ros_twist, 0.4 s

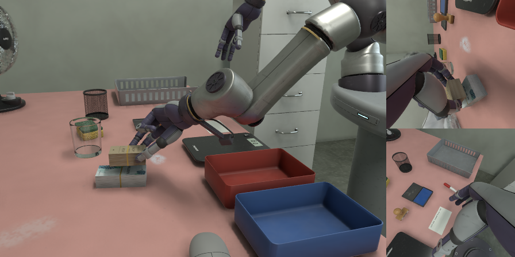R 530 -48 256, 25 40 -88, 27 -91 -33, 106, tips 16 -12 136, 28 115 137, 6 116 138, -18 116 134. L 785 317 73, 75 16 -64, -21 98 0, 40, tips 17 -22 137, 25 -77 138, 5 -80 138, -11 -27 71. Camera 714 1030 373, -7 -94 -33, -100 7 1

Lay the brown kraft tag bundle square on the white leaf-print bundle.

right_twist: {linear: {x: 0.000, y: 0.000, z: 0.000}, angular: {x: 0.00, y: 0.00, z: 0.00}}
right_gripper: {position: 0.106}
right_thumb: {thumb_x: 0.000, thumb_y: 0.000, thumb_z: 0.000}
right_index: {index_x: 0.000, index_y: 0.000, index_z: 0.000}
right_middle: {middle_x: 0.000, middle_y: 0.000, middle_z: 0.000}
right_ring: {ring_x: 0.000, ring_y: 0.000, ring_z: 0.000}
left_twist: {linear: {x: 0.023, y: 0.001, z: -0.014}, angular: {x: 0.02, y: -0.02, z: 0.00}}
left_gripper: {position: 0.025}
left_thumb: {thumb_x: 0.000, thumb_y: 0.000, thumb_z: 0.000}
left_index: {index_x: 0.000, index_y: 0.000, index_z: 0.000}
left_middle: {middle_x: 0.000, middle_y: 0.000, middle_z: 0.000}
left_ring: {ring_x: 0.000, ring_y: 0.000, ring_z: 0.000}
